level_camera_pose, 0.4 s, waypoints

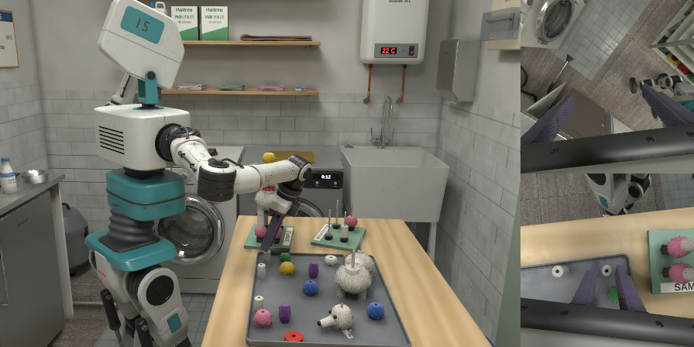R 24 553 1268, -33 94 11, 32 0 95, 31. L -484 184 2041, 0 100 0, 68 0 -73, 128. Base. Camera 621, 0 25 97, 100 -1 0
R506638567467594511532500595031 L379546760500600500568500427128 B500500500

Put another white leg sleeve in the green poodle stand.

R506647567468594511533500595031
